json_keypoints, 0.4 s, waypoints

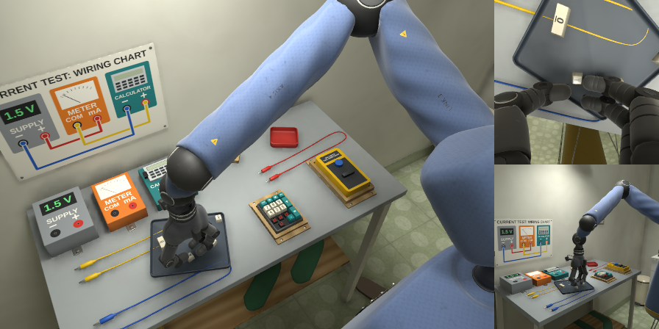R 485 326 34, 0 0 -100, 33 -94 0, 14, tips 0 -19 159, 15 17 161, -15 17 160. Camera -62 420 954, 62 -28 -74, -40 -92 1
{"arm": {"points": [484.6, 326.5, 153.9, 479.3, 342.1, 33.8, 490.6, 310.1, 34.0], "thumb": [0.0, -19.2, 158.6], "index": [15.2, 17.3, 160.6], "middle": [-15.2, 17.2, 159.9]}}

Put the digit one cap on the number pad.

{"arm": {"points": [485.3, 324.5, 135.1, 480.2, 341.0, 15.1, 491.5, 308.9, 15.1], "thumb": [0.0, -19.5, 158.6], "index": [15.2, 17.2, 160.6], "middle": [-15.2, 16.5, 159.5]}}
